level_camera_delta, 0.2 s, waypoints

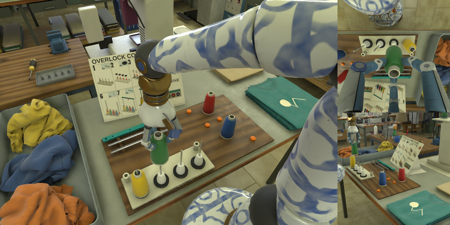R -32 459 365, 0 100 0, -100 0 5, 38, tips 0 -26 146, 24 14 146, -24 14 147. Base. Camera 732, -1 70 72, 100 1 0

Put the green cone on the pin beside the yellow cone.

R501507500500500500485t500513495i483492493m517490493 B500500500
